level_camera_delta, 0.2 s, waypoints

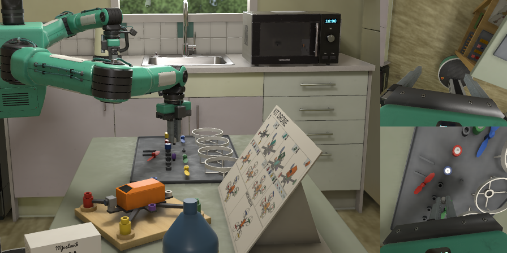R -56 482 1777, -1 100 0, 79 1 62, 12. L -318 318 2283, 0 100 0, 25 0 -97, 110. Base. Camera 1341, 0 24 97, 100 1 0

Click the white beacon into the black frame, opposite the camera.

R500466470500510500488 L500500499500500500500 B500500500
